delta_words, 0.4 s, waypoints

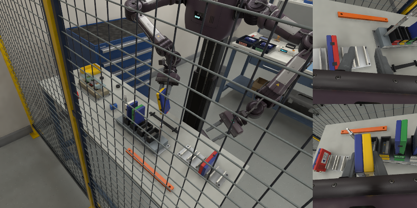R 85 594 810, -21 62 -76, -83 29 47, 28. L 302 645 623, -78 59 -20, -46 -33 82, 40. Base. Camera 1651, 6 62 78, 100 -9 0

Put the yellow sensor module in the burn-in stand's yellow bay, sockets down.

R left 17 down 17 near 9 tipaway 8 cw 11 tipleft 10 close 12 L right 24 down 33 near 21 tipnear 10 ccw 11 tipright 8 B500500500
